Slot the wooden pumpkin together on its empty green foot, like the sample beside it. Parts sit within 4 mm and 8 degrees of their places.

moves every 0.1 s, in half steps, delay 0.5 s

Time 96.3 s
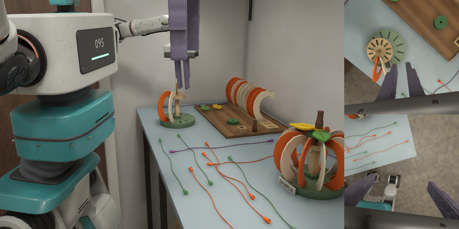C518 R507518385500600500480500402128e445463344 L517573562508599509585498448020e443518586

L629500518505542494500e594506466
L628500520505540494500e594500457
L625502518505538494500e592498449
L618504518506538492500
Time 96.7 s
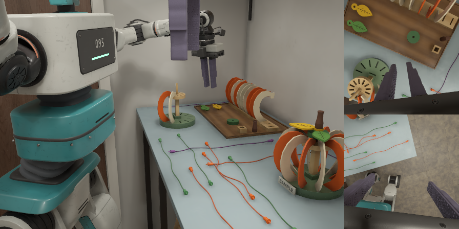C518 R507518385500600500480500402128e445463344 L541573565511599507568497427024e460520584

L593506514506532492500
L561512512505522494500
L533512510504512495500
hold
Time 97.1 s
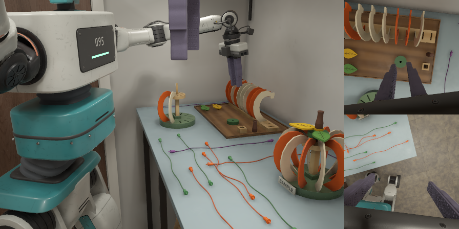C518 R507518385500600500480500402128e445462344 L568573568515599504543497410024e482521576

hold
hold
L505516503
L509532504503500499500
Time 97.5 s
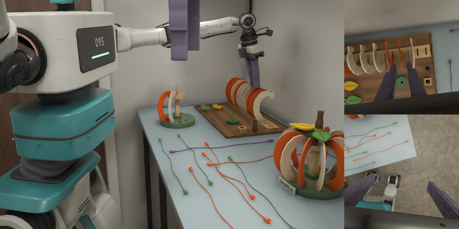C518 R507518385500600500480500402128e445463344 L586576570520598503523499403024e499521563

L512542503
L511544501
L508540502
L505532503
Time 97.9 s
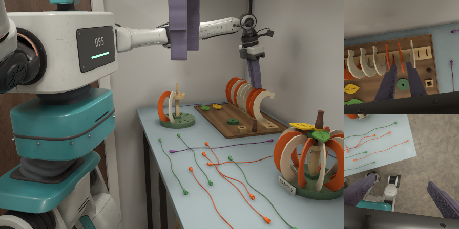C518 R507518385500600500480500402128e445463344 L586576570520598504522499403024e498521563

L504518502
hold
hold
L500500500500500500476
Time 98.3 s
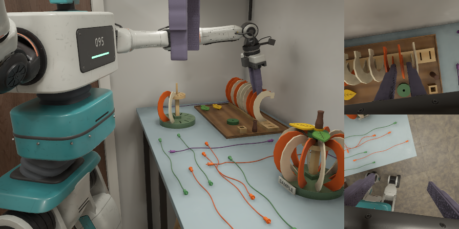C518 R507518385500600500480500402128e445463344 L589586571520598505522500403024e500525561

hold
hold
hold
hold
hold
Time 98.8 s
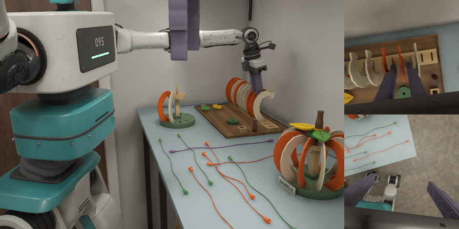C518 R507518385500600500480500402128e445463344 L589588571521598505522500403024e500526561

hold
hold
L500486500
L500472500502498501500
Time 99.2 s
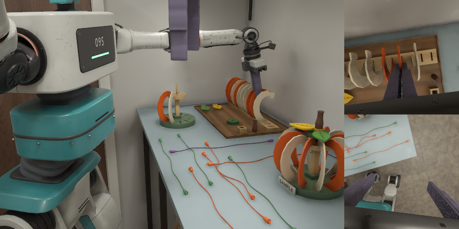C518 R507518385500600500480500402128e445463344 L589588571521598505522500403003e500526561

L497466501
L494466499500494500500
L481468498499486502500
L464472496498478504500
L441482493496466503500
L418488489496456505500
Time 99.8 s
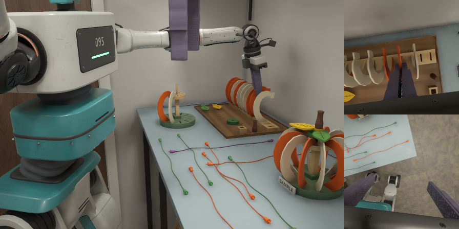C518 R507518385500600500480500402128e445463344 L589584571520598506523501403003e501524561

L396494485495446506500
L384498483495438506500
L377500482496436505500
L376500480497436505500
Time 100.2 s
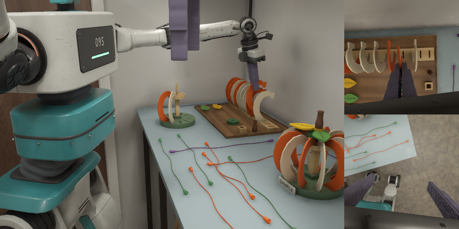C518 R507518385500600500480500402128e445463344 L583578570519598507536500407003e498522564

L376502480499436506500
L377500482500434504500
L377500482501434503500e426492520
L378500481502436501500e427496518
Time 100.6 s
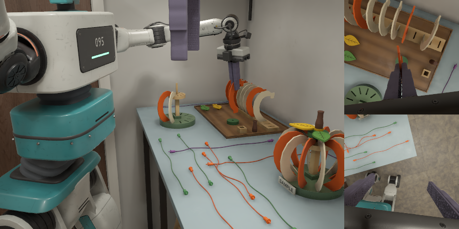C518 R507518385500600500480500402128e445463344 L561577568513599512571499429003e482522575

L386502482504440502500e434498512
L401506483504446502500
L430512488504458502500
L459514493502472501500
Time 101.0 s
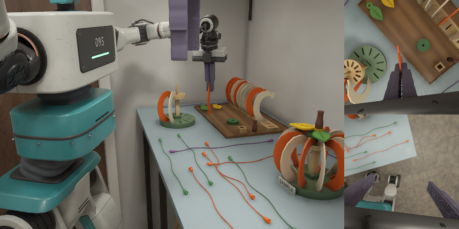C518 R507518385499600500480500402128e445463344 L531577564504598517597500477003e460519584

L481510498501486503500
hold
hold
hold
